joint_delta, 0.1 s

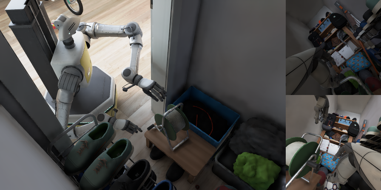R joints -24 25 1 134 -48 -39 80, 458 -457 369, 80 -26 -54, 41 -41 81, 30, tips 13 19 134, 16 83 135, 7 47 80, -11 44 71. L joints 105 8 -93 90 1 -61 111, 587 -372 567, 63 -46 -62, -44 44 -78, 48, tips 13 -19 134, 25 -82 135, 6 -83 135, -11 -84 131. Torso joints 96. Camera 508 -1106 1541, -1 62 -79, 100 -3 -3

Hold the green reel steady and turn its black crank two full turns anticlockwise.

done
